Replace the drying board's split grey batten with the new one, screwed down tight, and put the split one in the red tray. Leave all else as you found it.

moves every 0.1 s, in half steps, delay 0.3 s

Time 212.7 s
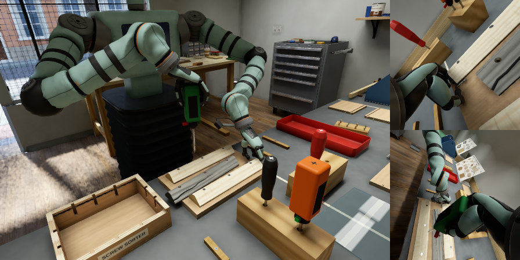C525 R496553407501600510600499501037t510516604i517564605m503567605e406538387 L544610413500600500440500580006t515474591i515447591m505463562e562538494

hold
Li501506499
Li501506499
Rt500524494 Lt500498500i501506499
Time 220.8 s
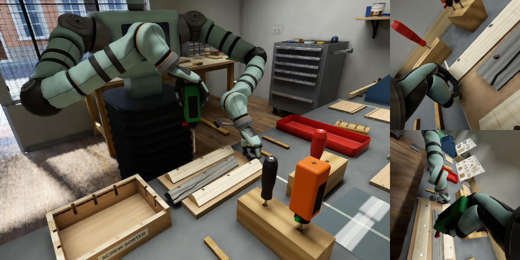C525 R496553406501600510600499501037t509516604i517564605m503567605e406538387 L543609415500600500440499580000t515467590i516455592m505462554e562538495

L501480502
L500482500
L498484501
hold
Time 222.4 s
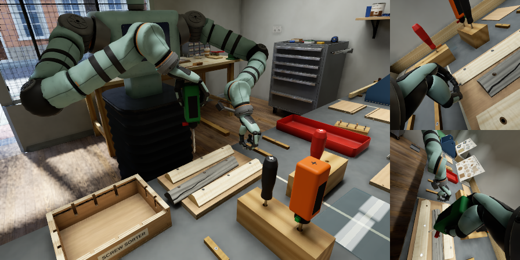C525 R496553407501600510600499501037t509516604i517564605m503567605e406538387 L539599417478596482437500578000t515467590i516456591m505462554e567536507

L485490511479496525500
L482490510479496525500
L482490510477496528500
L482490510477496528500
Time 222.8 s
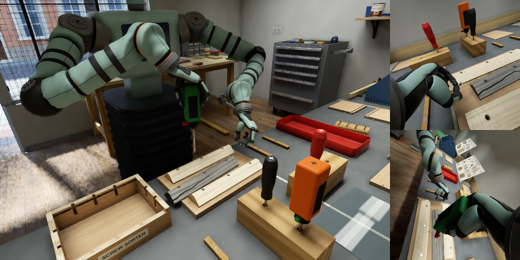C525 R496553407501600510600499501037t509516604i517564605m503567605e406538387 L535597419459583463434501575000t515467590i516456591m505462554e566541519

L483492512477496526500
L483490512477494526500
L482490510477494526500
L480492510477496526500
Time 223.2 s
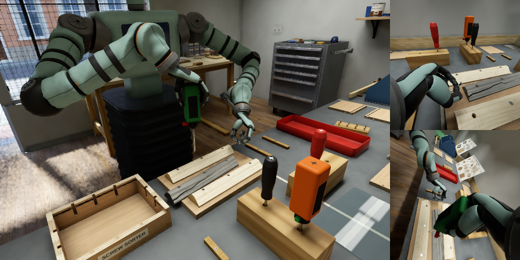C525 R496553407501600510600499501037t509516604i517564605m503567605e406538387 L531594420445566450432499573000t515467590i516456591m505462554e562549528

L482494510479496525500
L484494509478496524500
L482496510478496524500
L484500509480494523500
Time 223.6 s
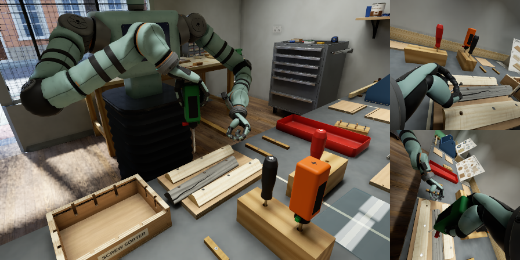C525 R496553407501600510600499501037t509516604i517564605m503567605e406538387 L527592422436547439430498572000t514467590i516456591m505462554e556556535

L484506509480496523500t501498499i500504497
L484510509482496522500
L486512509483496520500
L488514510484496517500
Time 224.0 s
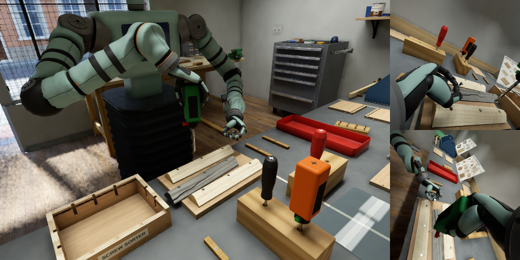C525 R496553407501600510600499501037t509516604i517564605m503567605e406538387 L524591423432525431429496570000t514467590i516456591m505462554e544565541

L490512507487498512500
L491508505492498509500
Rt503524494m500491498
hold
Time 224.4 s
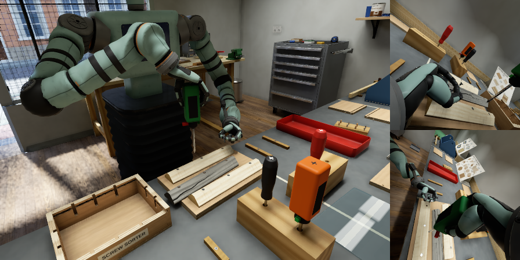C525 R496553407501600510600499501037t509516604i517564605m503567605e406538387 L521594425431503428428494569000t515467590i516456591m506462554e532573543

hold
L499498503
hold
hold
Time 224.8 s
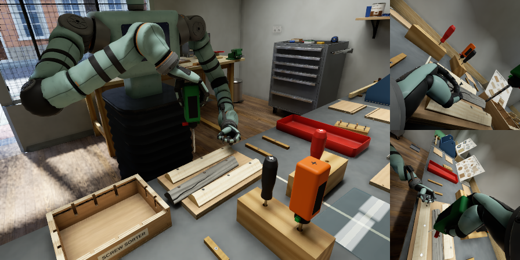C525 R496553407501600510600499501037t510516604i517564605m503567605e406538387 L520595425432500427427493568000t515467590i516456591m506462554e530574543

hold
L497500499503500503500
L496502495506500505500
L496506495506500505500
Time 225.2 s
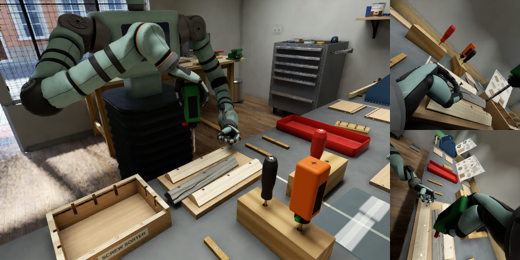C525 R496553407501600510600499501037t510515604i517564605m503567605e406538387 L520595425432500427427493568000t515467590i516456591m506462554e530574543

L496506495506500505500
Rt501524494 L497504497505500503500
L498504501
hold
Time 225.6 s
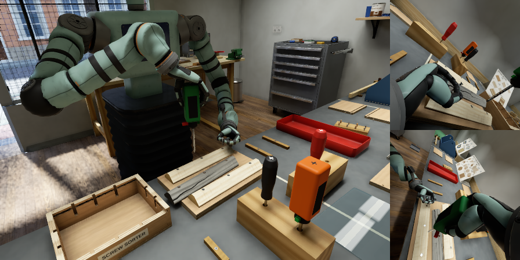C525 R496553407501600510600499501037t510515604i517564605m503567605e406538387 L520597424432500427428488568000t515467590i516456591m506462554e531574541

hold
hold
L496498501492500494500
L495498504484500488500e469514495
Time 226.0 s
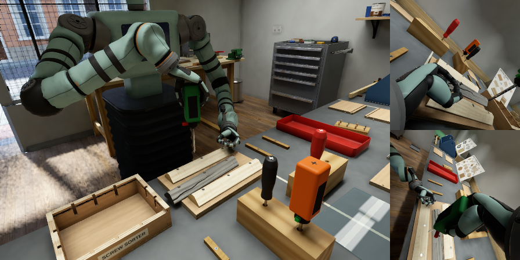C525 R496553407501600510600499501037t510515604i517564605m503567605e406538387 L520598424432501427428486568000t515467590i516456591m506462554e531574541

L495498504483500486500
L497500503486500490500
L498502501492500494500
L498502501
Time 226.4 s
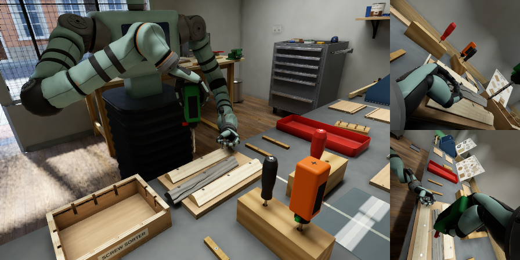C525 R496553406501600510600499501037t510515604i517564605m503567605e406538387 L519598424431499427427497569000t515467590i516456591m506462554e527576540

hold
L499500503
hold
hold
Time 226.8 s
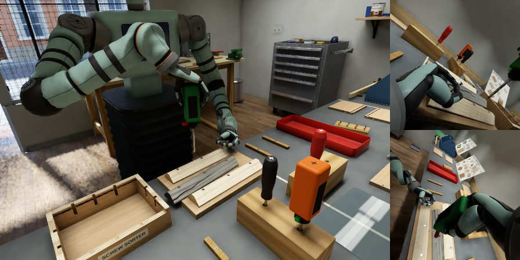C525 R496553406501600510600499501037t510515604i517564605m503567605e406538387 L519599424431498427427502569000t515467590i516456591m506462554e525576540

hold
L499498503
L501500502
L501500502
Rt500524494m501491498 L501500502
L501500504
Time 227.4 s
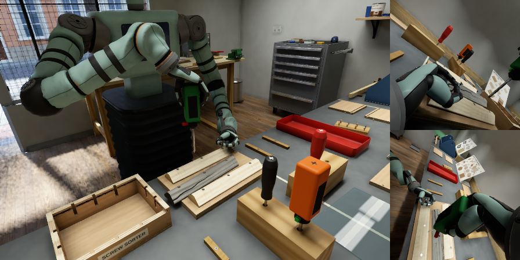C525 R496553407501600510600499501037t510515604i517564605m503567605e406538387 L519599424431499427427502569000t515467590i516456591m506462554e525576540

hold
L504498505
hold
hold
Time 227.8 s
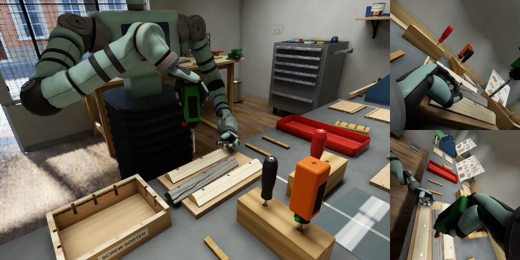C525 R495553407501600510600499501037t509516604i517564605m504567605e406538387 L519600424431499427427502569000t515467590i516456591m506462554e525576539

hold
hold
L501498504
L502498506
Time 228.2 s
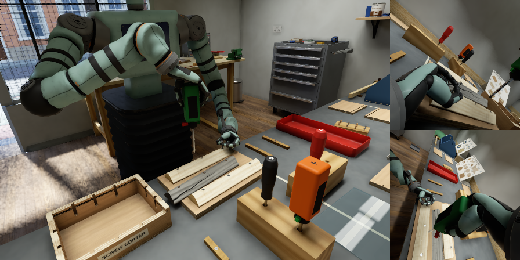C525 R495553406501600510600499501037t509516604i517564605m504567605e406538387 L520600425431499427427502569000t515467590i516456591m506462554e526576540

hold
L502500506
hold
L501498504
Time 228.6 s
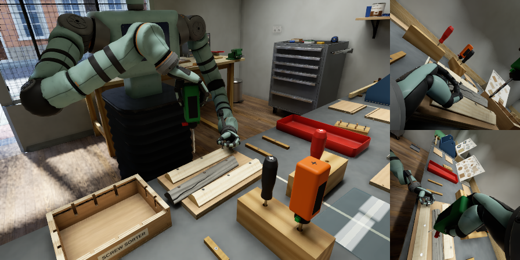C525 R495553406501600510600499501037t509516604i517564605m504567605e406538387 L520600425431499427427502569000t515467590i516456591m506462554e526576540

hold
hold
Lt500498499i501503498
Lt500499500i500501500
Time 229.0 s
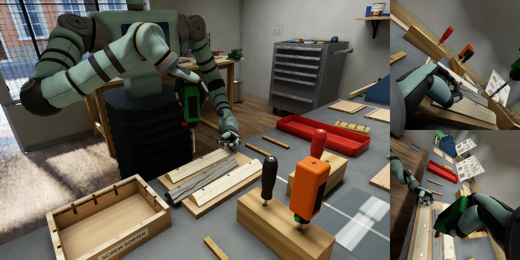C525 R495553406501600510600499501037t509516604i517564605m504567605e406538387 L520600425431499427427502569000t515468590i516456591m506462554e526576540

Lt500501500i500499500
Lt500502500i500498500
Lt500503500i500498500
Lt500503500i499497500
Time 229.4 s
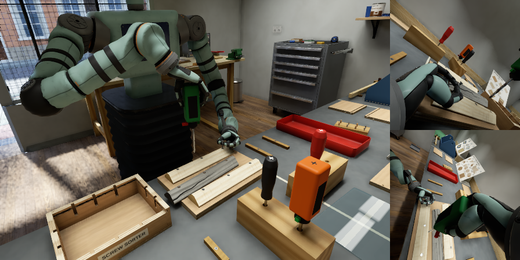C525 R495553406501600510600499501037t509516604i517564605m504567605e406538387 L520600425431499427427502569000t515468591i516456591m506462554e526576540

Lt500505500i499493500m500500501
Lm500501505
Rt502524494i501482496m499491498 Lm500500505
Lm500499506
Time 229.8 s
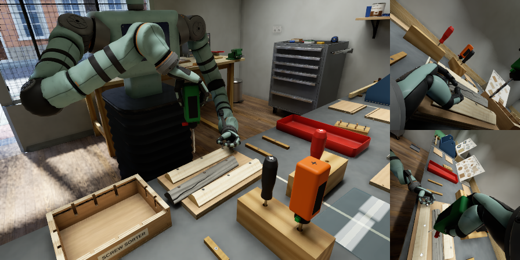C525 R495553406501600510600499501037t509516604i517564605m504567605e406538387 L520600425431499427427502569002t515471590i515452591m506462554e526576540

Lm499499506
L498494501m499500505
L498490501m499500505
L498484501498500501500m500500505
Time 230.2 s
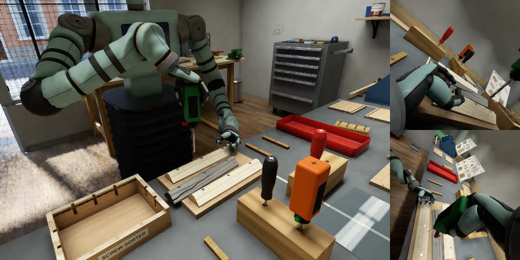C525 R496553407501600510600499501037t509515604i519563605m504567605e406538387 L520600425432499427427502568006t515474590i515447591m505463560e526576540

L499478503m501500500
L499476503
L499478503m500500497
hold
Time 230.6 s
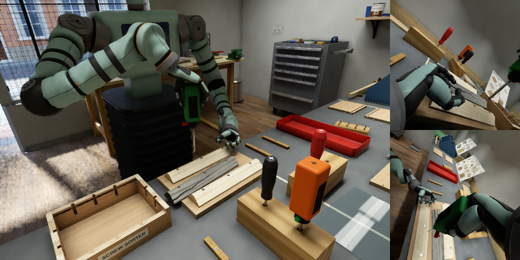C525 R496553406501600510600499501037t509515604i519563605m504567605e406538387 L520598425432498427427502568007t515474590i515447591m505463566e526576541

L500494500
hold
hold
L503492503505500494500
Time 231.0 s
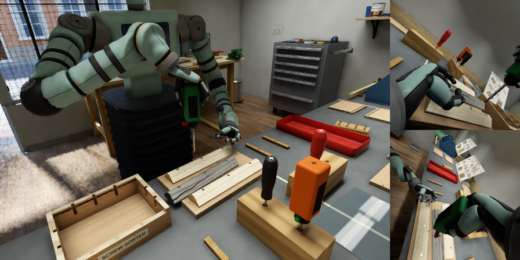C525 R496553407501600510600499501037t509515604i519563605m504567605e406538387 L520594425432498427427502568007t515474590i515447591m505463563e527575542

L511488507511502488500
L518486509516502483500
L524482509520502477500
L528478510523502474500
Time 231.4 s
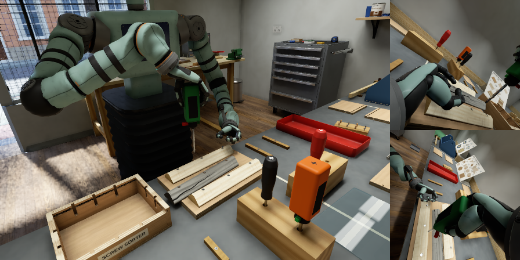C525 R496553406501600510600499501037t509515604i519563605m504567605e406538387 L521594425431502427427502569007t515474590i515447591m505463563e528575542

L526478511523504474500
L526478509523504474500
L526480509525504473500
L526482509525504471500
